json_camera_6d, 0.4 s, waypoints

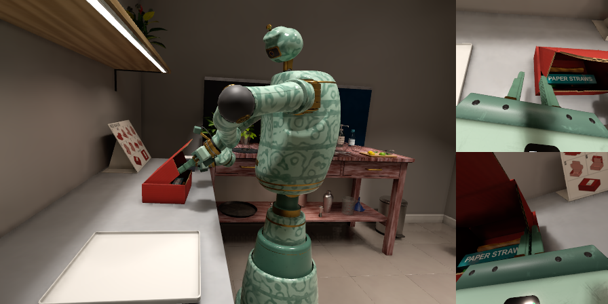R -215 65 1238, -98 18 0, -3 -16 99, 2. L -166 62 964, -80 57 17, 14 -10 99, 31. Base. Camera 384, 5 -98 -17
{"right": {"position": [-0.215, 0.065, 1.238], "rotation": [-0.177, -0.971, -0.161, -0.027, -0.158, 0.987], "gripper": 0.002}, "left": {"position": [-0.166, 0.062, 0.964], "rotation": [-0.579, -0.815, 0.000, 0.138, -0.098, 0.986], "gripper": 0.031}, "base": [0.000, 0.000, 0.000]}

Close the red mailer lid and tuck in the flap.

{"right": {"position": [-0.215, 0.066, 1.239], "rotation": [-0.182, -0.971, -0.158, -0.025, -0.156, 0.987], "gripper": 0.000}, "left": {"position": [-0.168, 0.000, 0.934], "rotation": [-0.556, -0.623, 0.549, 0.621, 0.127, 0.773], "gripper": 0.040}, "base": [0.000, 0.000, 0.000]}
